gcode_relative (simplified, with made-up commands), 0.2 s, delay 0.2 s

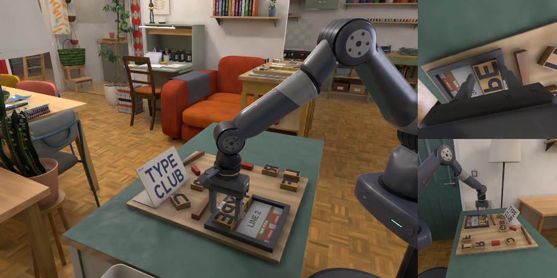R 599 -51 59, 0 0 -100, 78 -63 0, 62. Base. Camera 781 550 540, -20 -90 -39, -98 21 2

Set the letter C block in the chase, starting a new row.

G91 G1 X-11.2 Y-41.4 Z9.9 A0.0 B0.0 C0.9 S64.0
